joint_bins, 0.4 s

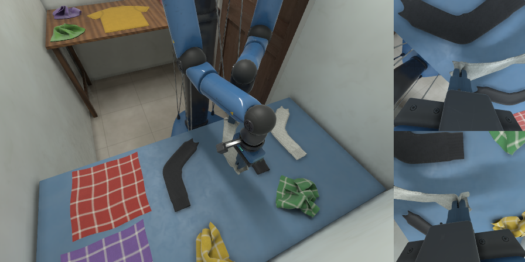R joints -7 18 82 0 -100 -85, 542 -160 866, 0 0 -100, 100 3 0, 3. L joints -46 9 94 0 -103 86, 361 -82 864, 0 0 -100, 64 -77 0, 3. Torso joints 739. Base. Camera 750 -437 1444, -54 28 -79, 43 90 2

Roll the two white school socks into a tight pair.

128 124 135 128 126 128 0 126 126 132 127 127 130 0 128 159 126 159
